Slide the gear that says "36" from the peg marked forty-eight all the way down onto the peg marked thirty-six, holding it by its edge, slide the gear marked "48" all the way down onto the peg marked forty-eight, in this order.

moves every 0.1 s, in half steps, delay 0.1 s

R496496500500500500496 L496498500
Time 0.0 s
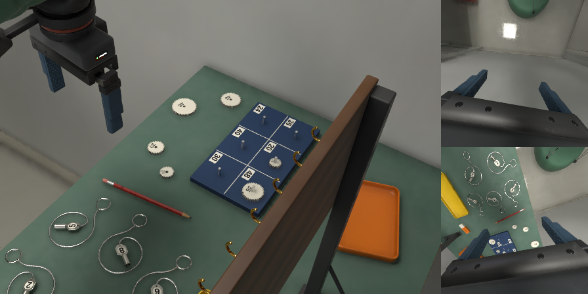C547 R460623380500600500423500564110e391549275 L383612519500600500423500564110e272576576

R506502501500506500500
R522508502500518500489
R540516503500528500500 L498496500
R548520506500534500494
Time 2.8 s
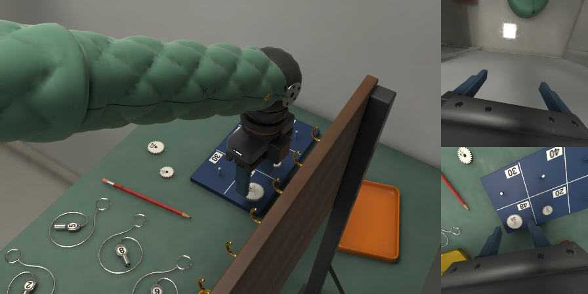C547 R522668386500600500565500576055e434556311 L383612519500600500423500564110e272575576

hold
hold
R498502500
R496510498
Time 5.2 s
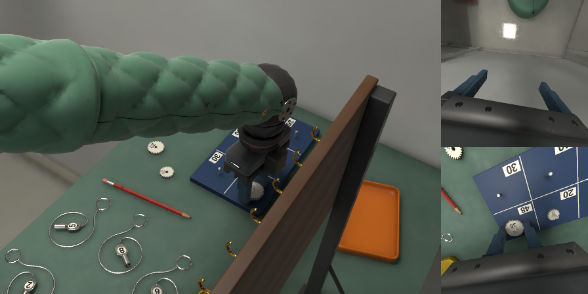C547 R521675386500600500565500576037e437559312 L383612519500600500423500564110e272576576

R496484500
R496470500
R496458500
R498454502
R510454523e516498527
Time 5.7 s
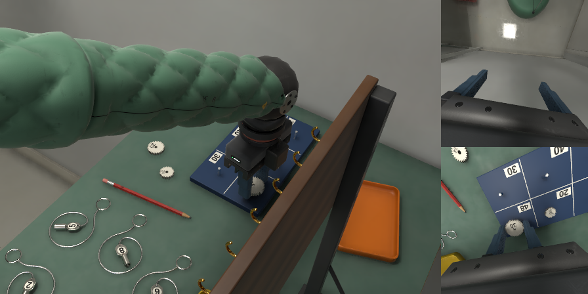C547 R521671386500600500564500576037e435557312 L383612519500600500423500564110e272576576

R526458546e532510545
R540476568e549530556
R547492580e561548563
R549500583e563564562
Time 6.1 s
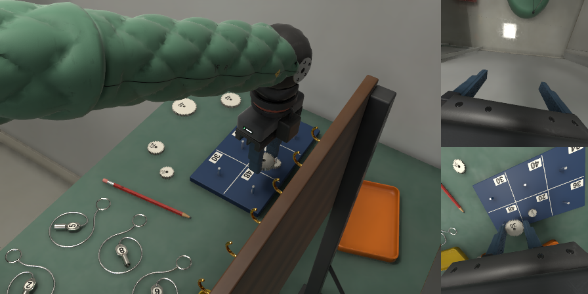C547 R528664397500600499565501576037e442560321 L383612519500600500423500564110e272575576

R547500580e558554571
R542504574
R536510567
R527518555
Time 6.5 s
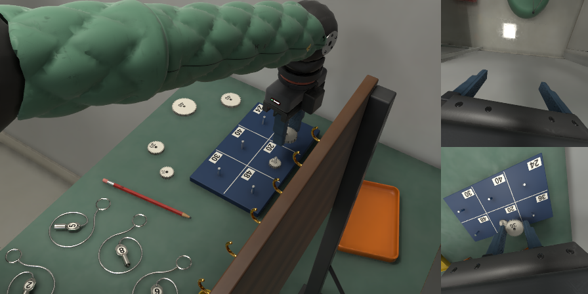C547 R538665413499600499565501576037e450566334 L383612519500600500423500564110e272575576

R517524536
R507520515
R502508502
hold
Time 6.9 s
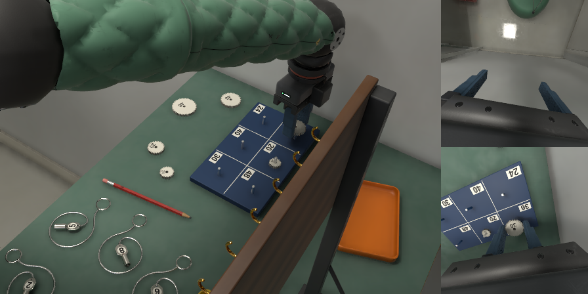C547 R542671419500600500565500576037e453568340 L383612519500600500423500564110e272575576

R496492500
hold
hold
R498496500
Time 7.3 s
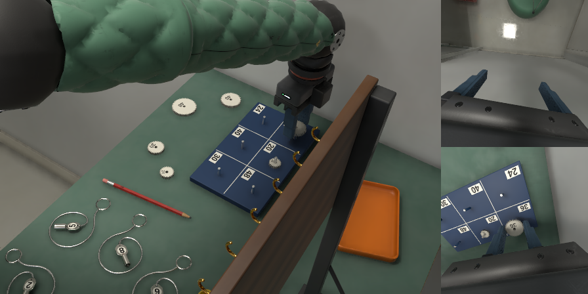C547 R542670420500600500564500576037e453568340 L383612519500600500423500564110e272575576

R498500498
R498502498
R498502498
hold
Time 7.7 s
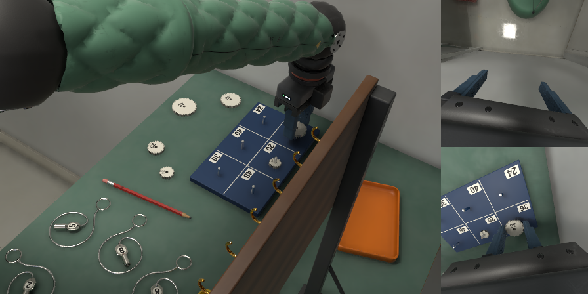C547 R543671419500600500565500576037e454568340 L383612519500600500423500564110e272575576

R496500500
R496500500
R496504500
R496508500
R498496500
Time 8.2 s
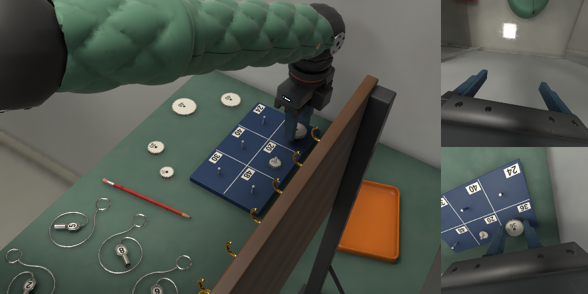C547 R543672419500600500565500576037e454569340 L383612519500600500423500564110e272575576

hold
hold
hold
hold
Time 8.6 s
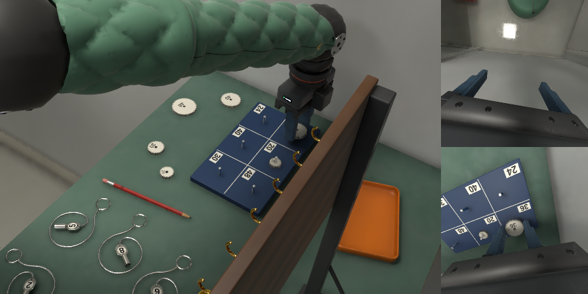C547 R543672419500600500565500576037e454569340 L383612519500600500423500564110e272575576

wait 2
R496496500498500502500
R496498498
R496502500
R496504498
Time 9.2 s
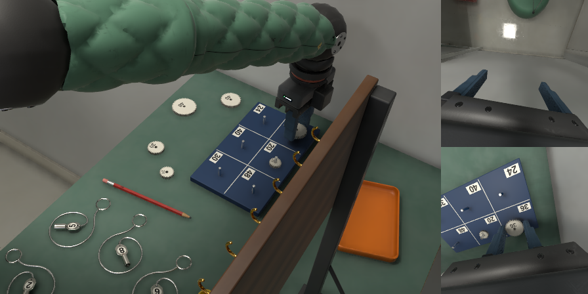C547 R543672419499600499564501576037e454569341 L383612519500600500423500564110e272575576

R496506498
R496506498
R496506500
R498506500
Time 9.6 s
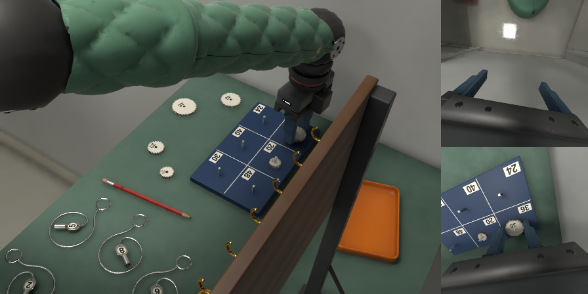C547 R543674419499600499564501576037e455570341 L383612519500600500423500564110e272575576

R498506500
R496506498
R496502498
hold
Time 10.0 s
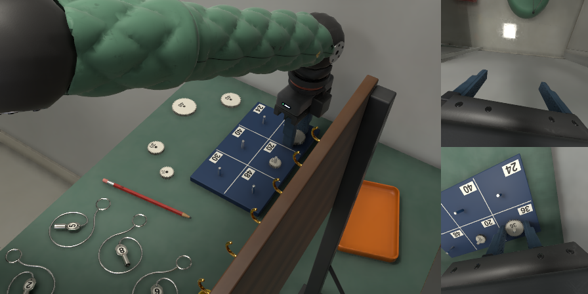C547 R543676420499600499564501576037e455570342 L383612519500600500423500564110e272575576

hold
R496500498500500500514
hold
hold
hold
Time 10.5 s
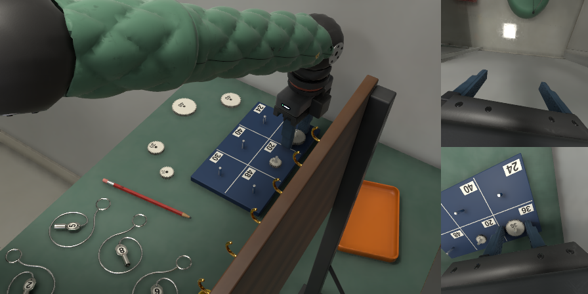C547 R543676419499600500564501576051e455571341 L383612519500600500423500564110e272575576

R496492500
R496476500
R492452501
R480428504
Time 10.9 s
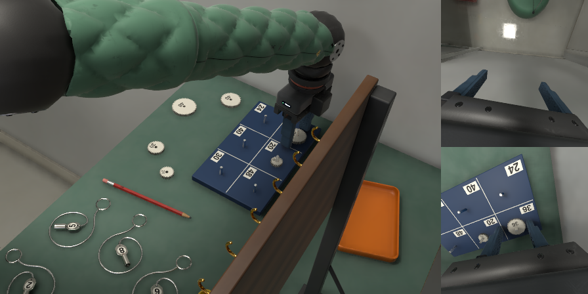C547 R543673420499600499565501576051e454569340 L383612519500600500423500564110e272575576

R459426514500500500504
R427452528
R405486536500500500507e488472505
R394500539
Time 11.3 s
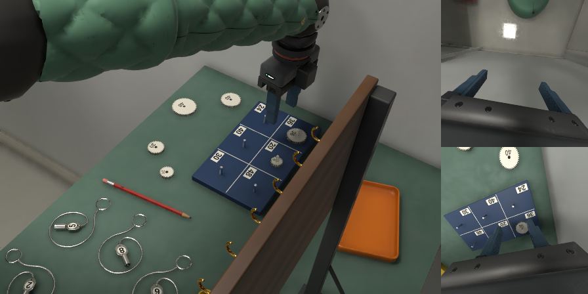C547 R532663424499600500564501576058e451564337 L383612519500600500423500564110e272575576

R394500541500500500504 L498498500
R392500539
R394500539500500500503
R392500541e494474524
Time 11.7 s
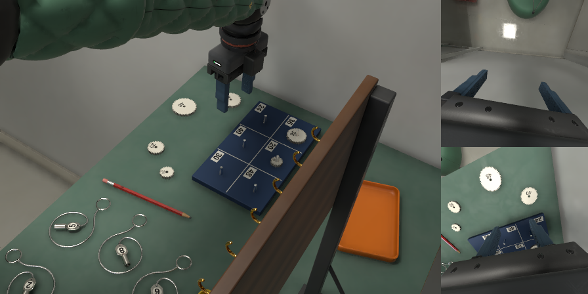C547 R508664434500600499564500576065e446555336 L383612519500600500423500564110e272575576

R400512538e497478532
R417532533e507492537
R438550525e515506539
R465546513502500500500e517512534
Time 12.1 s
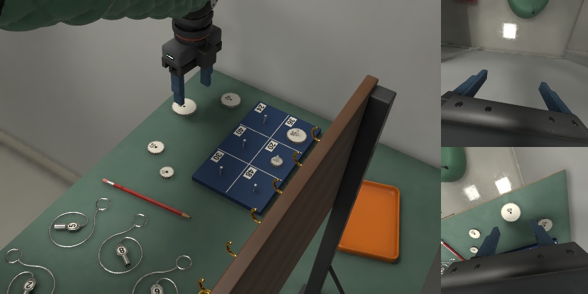C547 R491671441500600499564500577065e445552340 L383612519500600500423500564110e272575576

R482532504
hold
hold
R496496500
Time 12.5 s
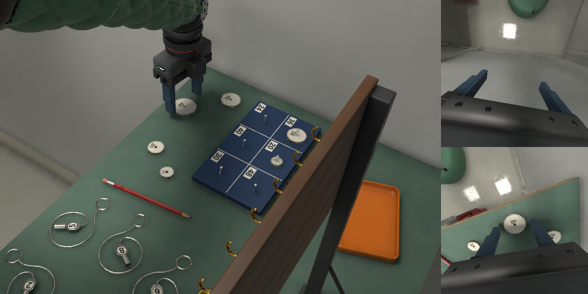C547 R489675441500600500564500576065e446552342 L383612519500600500423500564110e272575576

hold
R498500500 L498498500
R500506500
R498514500
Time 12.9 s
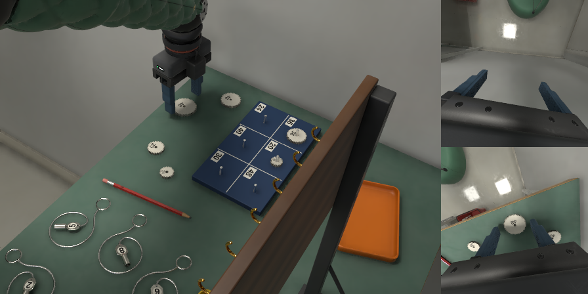C547 R489676442500600500564500577065e446553342 L383612519500600500423500564110e272575576

R498518500500498500500
R496512500
R496504500500500500500
hold
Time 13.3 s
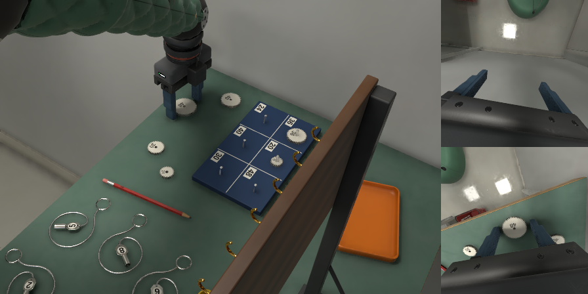C547 R489680442500600500564500577065e447554343 L383612519500600500423500564110e272575576

hold
R498496498500500500475
hold
hold
hold
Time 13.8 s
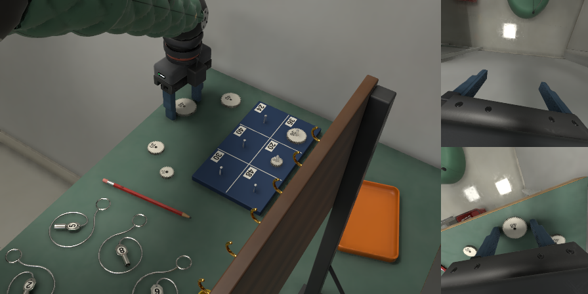C547 R489680442500600500564500577054e447554343 L383612519500600500423500564110e272575576

hold
hold
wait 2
R498480500
R498462500
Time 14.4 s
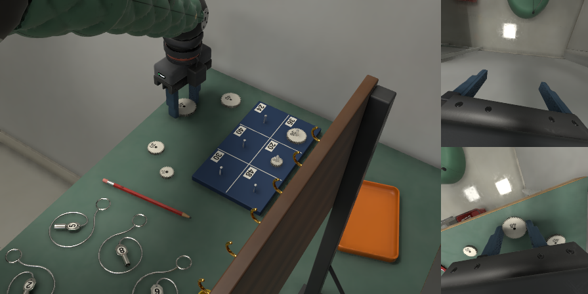C547 R489679442500600500564500577049e447554343 L383612519500600500423500564110e272575576

R501438494
R505424484
R522436458
R538464431e492514453
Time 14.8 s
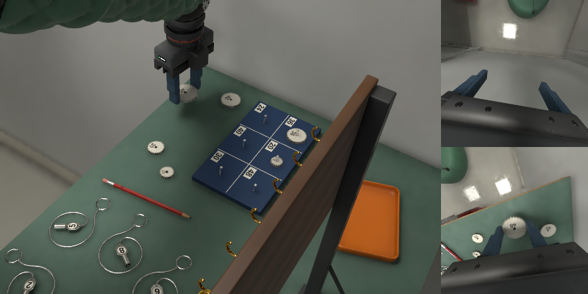C547 R491666438500600500564500577049e443552335 L383612519500600500423500564110e272575576

R550490414e496526449
R554496408e498530450
R550498412e498532452
R550498412e498532456
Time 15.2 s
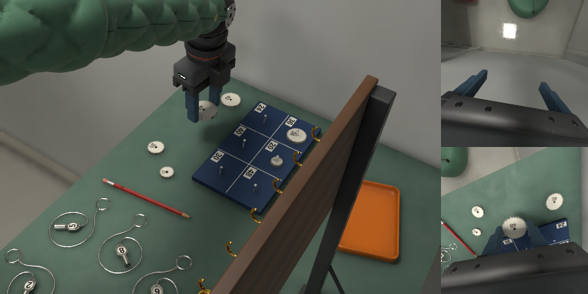C547 R502665420499600501564500577049e440557321 L383612519500600500423500564110e272575576

R550498410e497532460
R550498410e497530464
R550498410e497530466
R550500414e500528474
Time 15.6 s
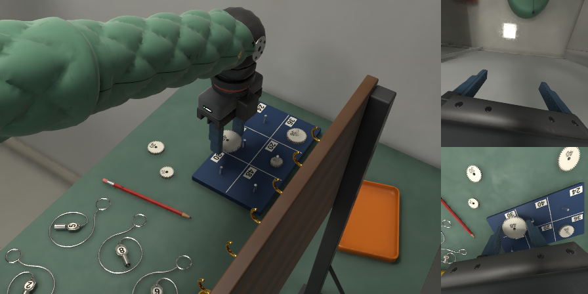C547 R513666401500600501564500577049e437563310 L383612519500600500423500564110e272576576

R545504422e502526480
R536510437
R522514456
R512516473
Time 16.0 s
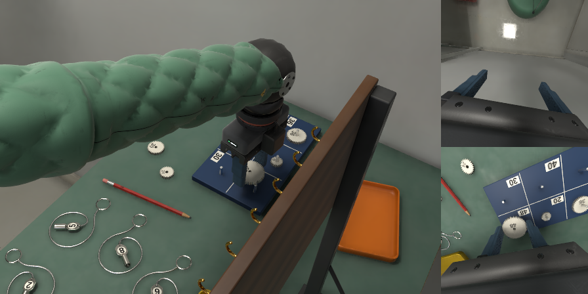C547 R521668388499600500564500577049e436566304 L383612519500600500423500564110e272576576

R503510488
hold
hold
hold
R498496502
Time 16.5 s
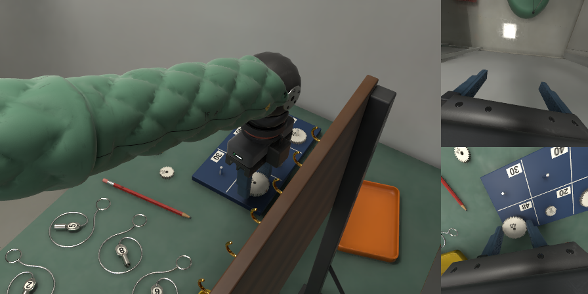C547 R522670386500600500564500577049e436567304 L383612519500600500423500564110e272576576

R502496504
R502498504
R500500502
hold
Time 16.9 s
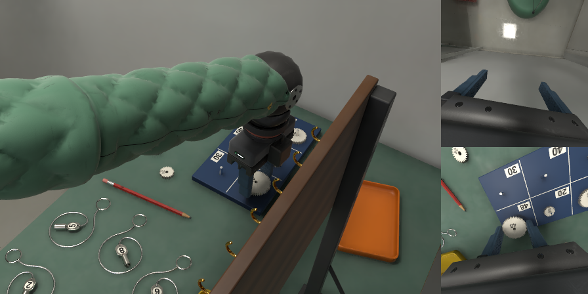C547 R522671387500600500564500577049e437568305 L383612519500600500423500564110e272576576

R496498500
R496500500
R496500500
R496502500
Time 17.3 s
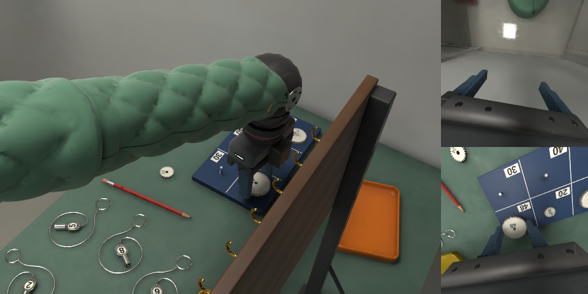C547 R522672387500600500564500577049e437569305 L383612519500600500423500564110e272576576

R496504500
R496506500
R498506500
R496506500
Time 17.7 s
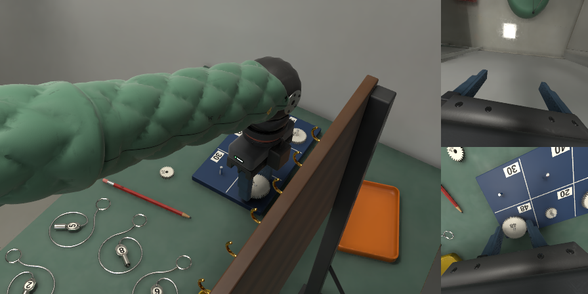C547 R522674387500600500564500577049e438570305 L383612519500600500423500564110e272576576

R496506498
R496506498
R496508500
R498506500
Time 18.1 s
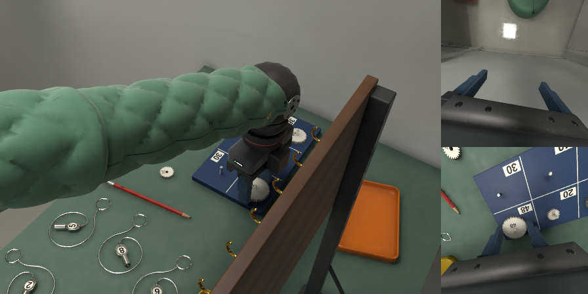C547 R522676387500600500564500577049e438571305 L383612519500600500423500564110e272576576

hold
hold
R496496498
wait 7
R496496498500500500514
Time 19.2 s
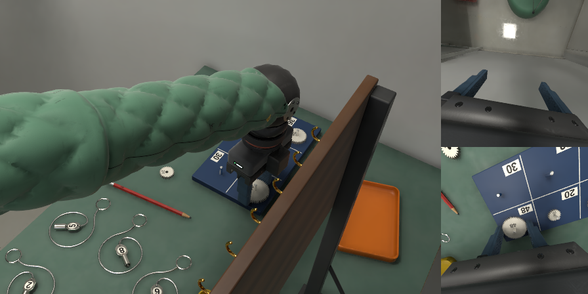C547 R522676387500600500564500577049e438571305 L383612519500600500423500564110e272576576

hold
hold
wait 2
R498484500
R498468502
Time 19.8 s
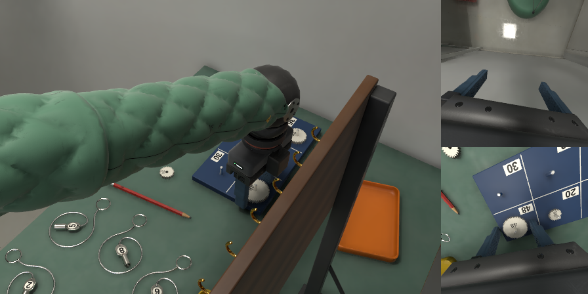C547 R522676387499600500564500577063e438571304 L383612519500600500423500564110e272576576

R498440502
R496414500
R496394500e487464509
R496392500
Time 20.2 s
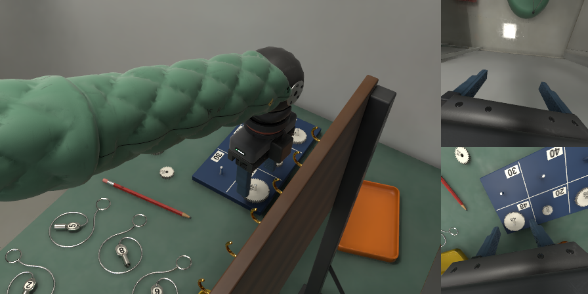C547 R522663387500600500564500577063e434564304 L383612519500600500423500564110e272576576

R496412500
R498434500
R498466500
R498484498
